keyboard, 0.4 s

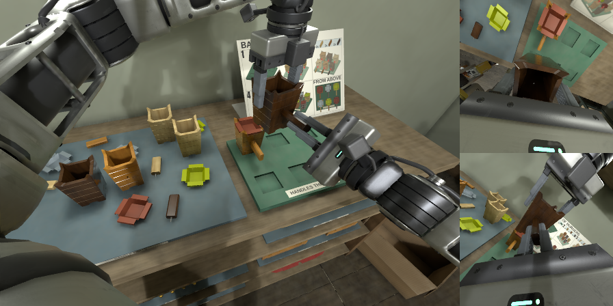R 130 243 328, -51 2 86, 52 -79 32, 13. L 92 223 391, 0 100 0, 86 0 51, 71. Base. Head 26 45. Camera 1339, 0 71 71, 100 0 0

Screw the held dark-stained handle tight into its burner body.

R> w1 k26 e1 j44 x13 L> x10
